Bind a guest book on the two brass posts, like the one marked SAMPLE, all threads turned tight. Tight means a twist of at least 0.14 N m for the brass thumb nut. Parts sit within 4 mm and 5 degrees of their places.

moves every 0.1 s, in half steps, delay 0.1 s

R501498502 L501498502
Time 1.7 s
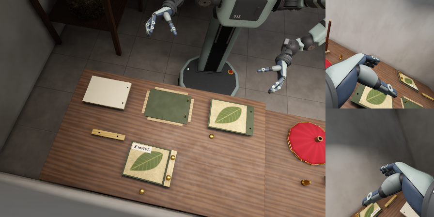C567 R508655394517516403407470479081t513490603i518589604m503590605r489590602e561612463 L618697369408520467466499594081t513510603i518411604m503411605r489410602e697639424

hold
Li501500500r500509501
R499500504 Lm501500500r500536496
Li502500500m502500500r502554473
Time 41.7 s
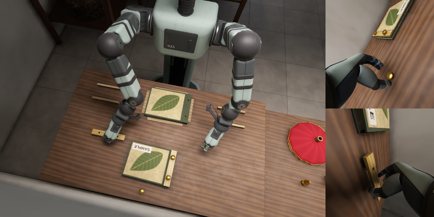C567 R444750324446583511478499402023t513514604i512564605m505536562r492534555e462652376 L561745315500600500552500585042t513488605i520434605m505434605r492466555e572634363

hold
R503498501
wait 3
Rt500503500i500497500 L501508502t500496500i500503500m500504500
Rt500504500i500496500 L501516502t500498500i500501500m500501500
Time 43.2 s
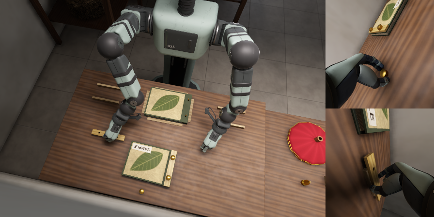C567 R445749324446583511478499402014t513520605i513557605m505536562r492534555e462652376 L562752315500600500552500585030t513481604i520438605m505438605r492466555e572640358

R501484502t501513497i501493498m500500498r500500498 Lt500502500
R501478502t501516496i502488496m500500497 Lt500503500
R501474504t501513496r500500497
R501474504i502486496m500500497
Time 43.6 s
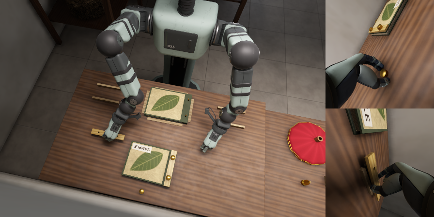C567 R445746324446583511478499402011t513523604i513556605m505536560r492534554e462648378 L562752315500600500552500585031t513482604i520438605m505438605r492466556e572640358

R499480503t501512497m500500497r500500498
R498486501r500500498 Lt500501501
R501494502t501513497m500500497r500500498
hold
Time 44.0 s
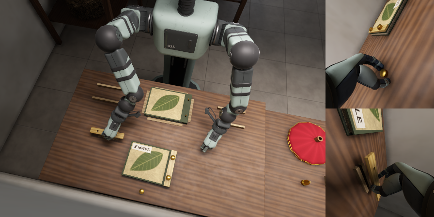C567 R445742324446583511478499402011t513522604i513555605m505536557r492534551e462646379 L562752315500600500552500585033t513484604i520438605m505438605r492466556e572640358

R501498502i501488497m500500497r500500498
hold
R501496502 Lt500498500i500501500m500502500
R510490505498496501500i502487496m500501499r500501498 L501498502t500494500i500505500m500505500
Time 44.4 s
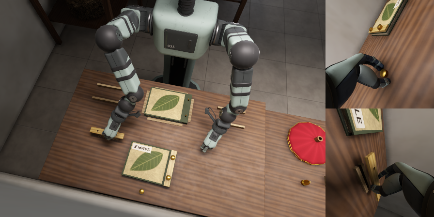C567 R445742324446583511478499402011t513523604i513556605m505536554r492534549e462646379 L562752315500600500552500585032t513483605i520438605m505438605r492466556e572640358

R523482511498490501500
R538476518500482500500 Lt500493499i500505500m500505500
R554474526500476500500 Lt500494499i500505500m500505500
R564480530500470500500m500501500r500501499 Lt500495500i500505500m500505500
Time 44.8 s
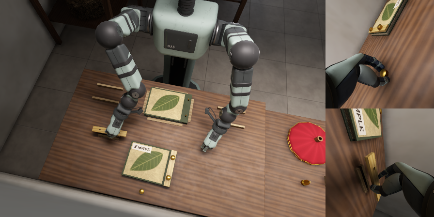C567 R451738326445583505488498401011t513522604i513556605m505537553r492535547e464641382 L562752315500600500552500585021t513477605i520444605m505444605r492466556e572640358

R571486532500466500500 Li500505500m500505500
R573494531498466501500e515486507 Lt500499500i500501500m500501500
R573498531498466501500e516492503 L501496502t501493498i500502499m500503499r500500499
R571500532500466500500 L501494502t501487495i499504498m500505497r500500497
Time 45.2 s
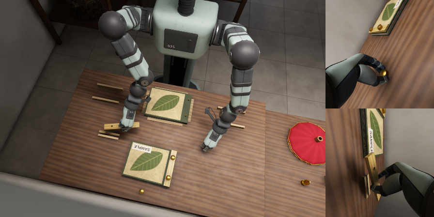C567 R467736332445583491513498401012t513522604i513556605m505538553r492536547e468637384 L562752315500600500552500585017t513476605i520446606m505446606r492466556e573640358

R571500532500466500500 L499490503t501486495i499506498
R572500534500466500500 L499482503t501486496i499508498m499508497
R572498534500466500500 L501474502r500500498
R571500532500466500500 L501466502r500500498
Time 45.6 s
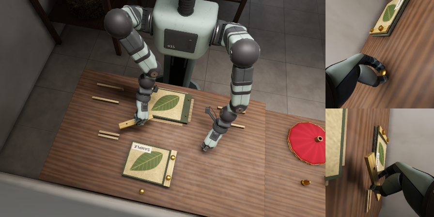C567 R483736338449583476539498408012t513522604i513556605m505538553r492536547e473634385 L562749315500600500552500585014t513474604i520446605m505447605r492466553e573637361

R571500532498466501500 L499462503m500506498r500500498
R571500532498464501500 L499474503
R571498532500464500500 Lr500500498
R570500530500466500500
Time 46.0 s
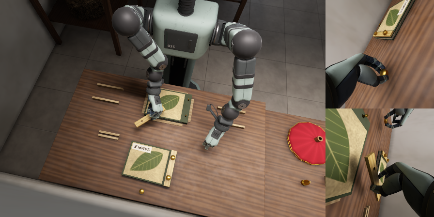C567 R499736344456582463562497421012t513522604i513556605m505538553r492536547e479634385 L562744315499600500552500585014t513474604i520447605m505448605r492466551e572634364

R570500530500466500500
R571500532500466500500e506508492 Lr500499498
R569498533498466501500e503510490
R568500531498466501500
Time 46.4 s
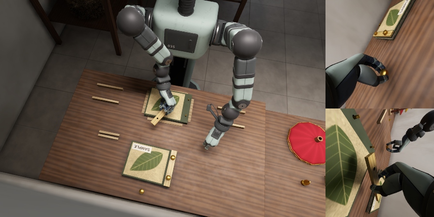C567 R515736350467582453580498440012t513522604i513556605m505538553r492536547e482635385 L562744315499600500552500585014t513474604i520447605m505448605r492466548e572634364

R568502531500466500500
R566504532500466500500 Lr500499499
R563508528500468500500
R556514525500472500500
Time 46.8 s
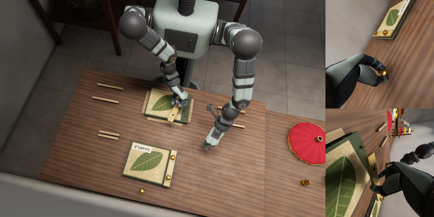C567 R531737356479581445593498462012t513522604i513556605m505538553r492536547e483638382 L562744315499600500552500585014t513474604i520447605m505448605r492465547e572634364

R546518522500476500500
R531516516500484500500
R519512510500490500500
hold
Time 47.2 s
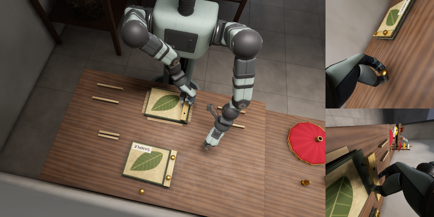C567 R540741359487581443597499477012t513522604i513556605m505538553r492536547e484643379 L562744315499600500552500585014t513474604i520447605m505448605r492464547e572634364

R501500504
hold
hold
hold
R498502501
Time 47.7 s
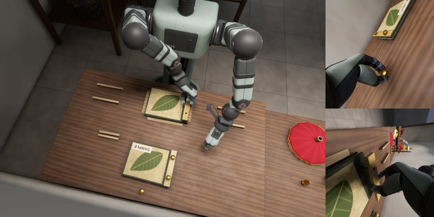C567 R541741359488581443597499478012t513522604i513556605m505538553r492536547e484643379 L562744315499600500552500585014t513474604i520447605m505448605r492464547e572634364

R498506501499498498500
R498508501
R498508501
R499510503
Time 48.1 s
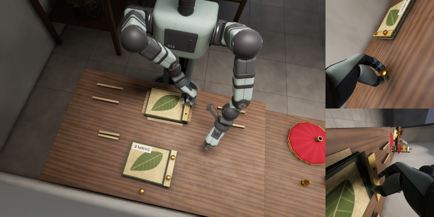C567 R540743359489581442598498479012t513522604i513556605m505538553r492536547e483645377 L562744315499600500552500585014t513474604i520447605m505448605r492464547e572634364

R499510504
R499510504
R499510503
R499508503
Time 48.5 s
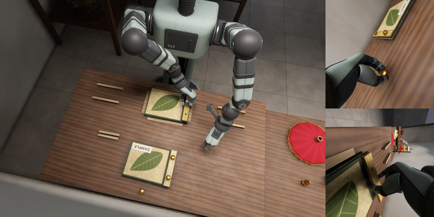C567 R540745359489581442598498479012t513522604i513556605m505538553r492536547e483648376 L562744315499600500552500585014t513474604i520447605m505448605r492464547e572634364

R499498503
hold
hold
hold
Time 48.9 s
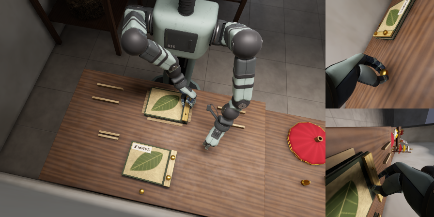C567 R540745359489581442598498479012t513523604i513556605m505538553r492536547e483647376 L562744315499600500552500585014t513474604i520447605m505448605r492464547e572634364

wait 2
R499496503
R499494503
R499488503
R499482503
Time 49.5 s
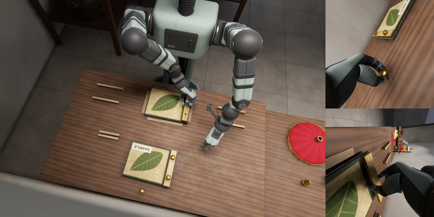C567 R540744359489581442598498479012t513522604i513556605m505538553r492536547e483646377 L562744315499600500552500585014t513474604i520447605m505448605r492464547e572634364

R501482504
R501484502
R499486503
R499490503
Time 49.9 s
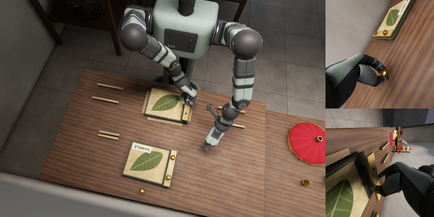C567 R540741359489581442598498479012t513522604i513556605m505538553r492536547e483643379 L562744315499600500552500585014t513474604i520447605m505448605r492464547e572634364

hold
hold
hold
R499500503503498501500
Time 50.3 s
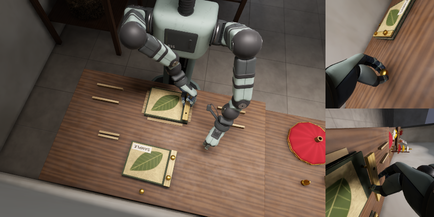C567 R540740359489581442598498479012t513522604i513556605m505538553r492536547e482643379 L562744315499600500552500585014t513474604i520447605m505448605r492464547e572634364

R499502503
R499506503503498501500
R499508504503498501500
R499508504
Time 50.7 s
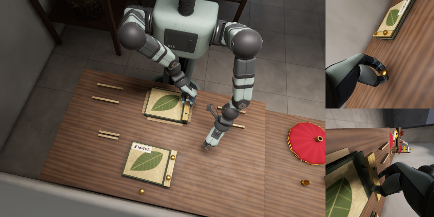C567 R540741359489582444598500480012t513522604i513556605m505538553r492536547e481644378 L562744315499600500552500585014t513474604i520447605m505448605r492464547e572634364

R499510503
R499510503
R499510503
R499510503
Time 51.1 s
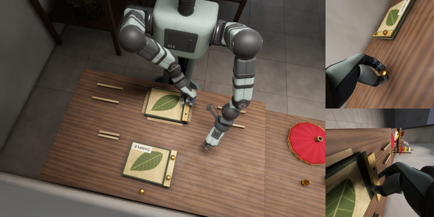C567 R540744359489582444598500480012t513522604i513556605m505538553r492536547e481646377 L562744315499600500552500585014t513474604i520447605m505448605r492464547e572634364

R499498503
hold
hold
hold
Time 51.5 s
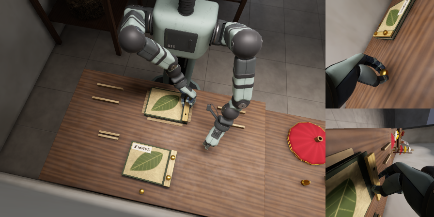C567 R540744359489582444598500480012t513522604i513556605m505538553r492536547e481646377 L562744315499600500552500585014t513474604i520447605m505448605r492464547e572634364

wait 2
R501496502
R501494502
R499492503
R499490503
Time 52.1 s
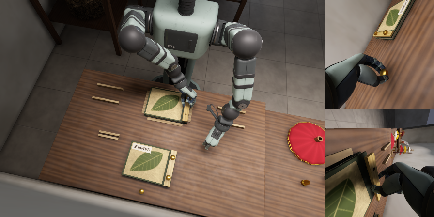C567 R540743359489582444598500480012t513522604i513556605m505538553r492536547e481645377 L562744315499600500552500585014t513474604i520447605m505448605r492464547e572634364

R499490503
R499492503
hold
Lt500486496i498508498
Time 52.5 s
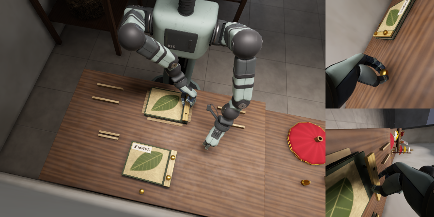C567 R540741359489582444598500480012t513522604i513556605m505538553r492536547e481643378 L562744315499600500552500585014t513474604i520447605m505448605r492464547e572634364

hold
hold
R499500504
R501502504501502502500
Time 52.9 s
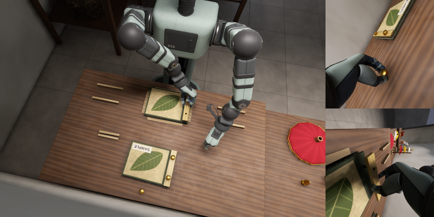C567 R540741359489582444598500480012t513522604i513556605m505538553r492536547e481643378 L562744315499600500552500585014t512474604i519447606m505448605r492464547e572634364

R501506504
R501508504
R499510503
R499510503
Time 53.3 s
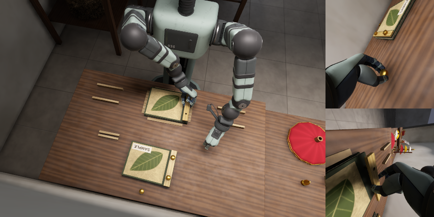C567 R540743359488582445598501479012t513522604i513556605m505538553r492536547e483645378 L562744315499600500552500585014t512474604i519447606m505448605r492464547e572634364

R499510503
R499510503
R499508503
R499498503
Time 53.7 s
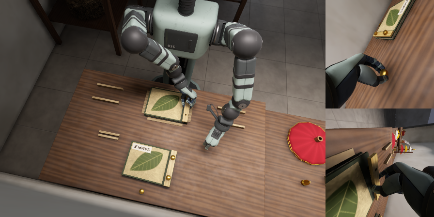C567 R540745359488582444598500479012t512522604i513556605m505538553r492536547e483646377 L562744315499600500552500585014t512474604i519447606m505448605r492464547e572634364

hold
hold
hold
hold
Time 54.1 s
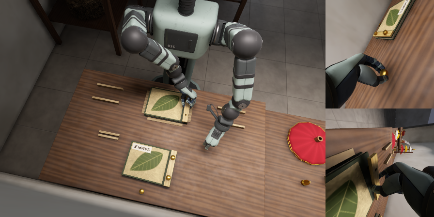C567 R540745359488582445598501479012t512522604i513556605m505538553r492536547e483646377 L562744315499600500552500585014t512474604i519447606m505448605r492464547e572634364

hold
R499496504
R499492503
R499488503
R499484504500502500500
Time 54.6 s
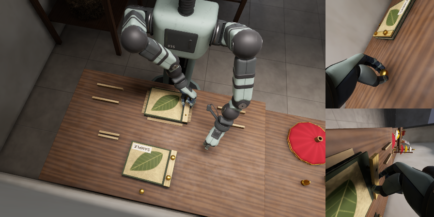C567 R540743359488582445598501479012t513522604i513556605m505538553r492536547e483645377 L562744315499600500552500585014t512474604i519447606m505448605r492464547e572634364

R499482504
R499484503
R498488501
R499492503 Lt502486495
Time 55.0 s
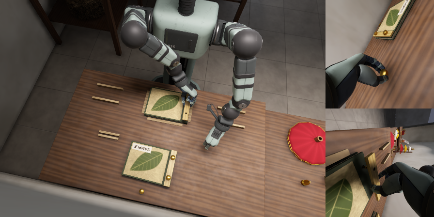C567 R540740359487582445598501479012t513522604i513556605m505538553r492536547e483642379 L562744315499600500552500585014t512474604i519447606m505448605r492464547e572634364

hold
hold
hold
hold
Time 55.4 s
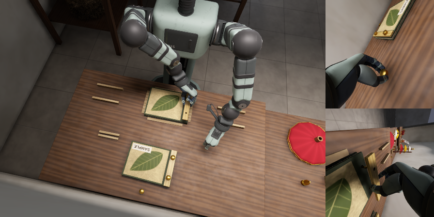C567 R540740359487582445598501479012t513522604i513556605m505538553r492536547e483641380 L562744315499600500552500585014t512474604i519447606m505448605r492464547e572634364

R500502500
R500504500498500501500
R499508503
R499510504497500499500
R501510502
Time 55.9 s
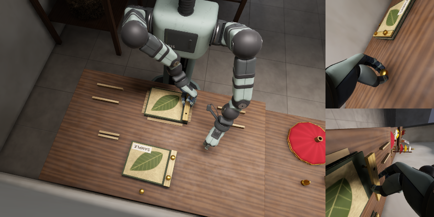C567 R540742359487582444598501479012t513522604i513556605m505538553r492536547e484643379 L562744315499600500552500585014t512474604i519447606m505448605r492464547e572634364

R499510503
R499510503
R499510503
R499510503
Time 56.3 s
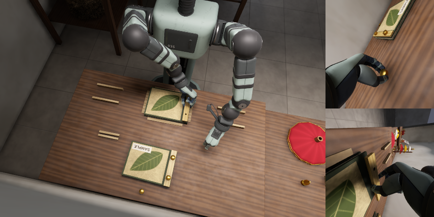C567 R540744359487582444598500479012t513522604i513556605m505538553r492536547e485645377 L562744315499600500552500585014t512474604i519447606m505448605r492464547e572634364

R499508503
R499508503
R499498503
hold
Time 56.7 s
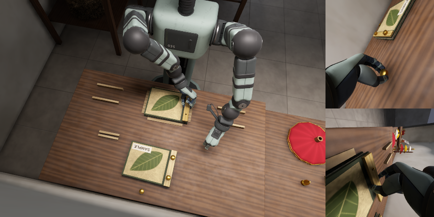C567 R540746359487582444598500479012t513523604i513556605m505538553r492536547e485646377 L562744315499600500552500585014t512474604i519447606m505448605r492464547e572634364

hold
hold
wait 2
R499502504
R499504504
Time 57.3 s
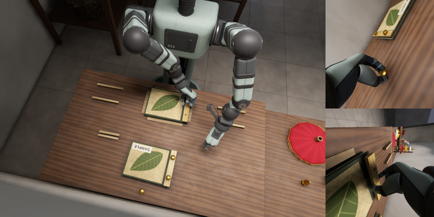C567 R540745359487582444598500479012t513523604i513556605m505538553r492536547e485646377 L562744315499600500552500585014t512474604i519447606m505448605r492464547e572634364

R499504503
R497504503
R497504503
hold
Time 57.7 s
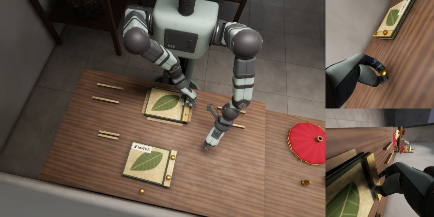C567 R540746359488582444598500479012t513523604i513556605m505538553r492536547e485647376 L562744315499600500552500585014t512474604i519447606m505448605r492464547e572634364

R499500503501500502500
hold
hold
Rt501510498i501490498 L499494504500504500500
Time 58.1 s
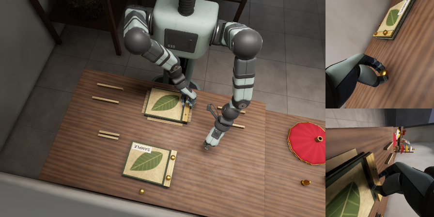C567 R540746359487582444598501479012t512523604i513556605m505538553r492536547e486647376 L562744315499600500552500585014t512474604i519447606m505448605r492464547e572634364

Rt500503499i500497499 L501490508500510500500
Rt500499500i500501500 L505484513500516500500
R499500503 L506478517500522500500
Rt500499500 L507470521500530500500
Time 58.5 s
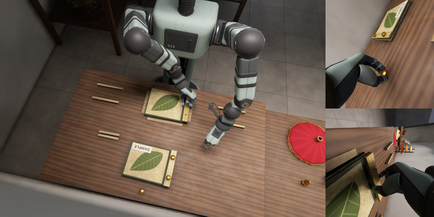C567 R540746359487582444598501479014t512522604i512558605m505538553r492536547e486647376 L562741317499600500560500580014t512474604i519447606m505448605r492464547e576632365

R499498503t500499500i501500500 L510468522500534500500
R499490503t500497500i500502500 L511468524500536500500
R499480503t500493500i500507500m500499503r500499502 L509472526500536500500
R495466498499504498500t500492500i500509500m500500505r500499504 L509476524500536500500
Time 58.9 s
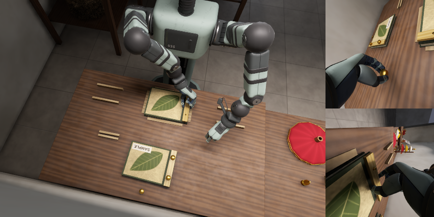C567 R540745359487582444598501479016t512520604i513559605m505538553r492536547e485645377 L565735321499600500578501562014t512474604i519447606m505448605r492464547e583629368

R492456490501506496500i500506500m500500505r500499504 L511482524499534498500
R486450478502512489500m500500505r500499505 L511490524499534498500
R477448466504520482500m500499504r500499505 L509496524500536500500
R472456457505524479500m500499504 L509498524500536500500
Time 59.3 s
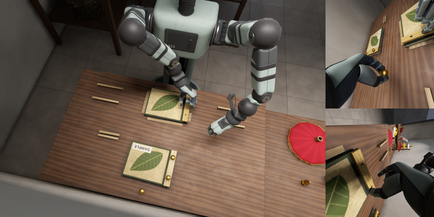C567 R538736355488583446596495472026t512513604i513567605m505537559r492534552e476638382 L567732326499600500592501539014t512474604i519447606m505448605r492464547e587628368

R470466451507526478500r500500503 L511498524500536500500
R469478449506528476500 L511498524500536500500
R469488449506528476500 L511498524502534499500
R469494449506526476500e449530493 L511500524502534499500
